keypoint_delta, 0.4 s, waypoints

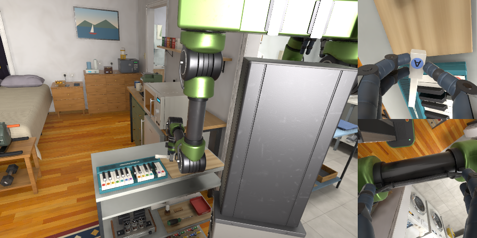R 521 30 824, 0 100 0, 15 0 99, 126, tips 0 -75 146, 12 74 147, -12 74 147. L -7 686 1052, -7 91 41, 4 41 -91, 18, tips 0 17 144, 12 -18 146, -12 -18 146. Base. Camera 1641, 2 38 92, 100 -6 0

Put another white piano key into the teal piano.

R500500500 L442496475489505463522531429t500490496i500510497m500509497 B500500500
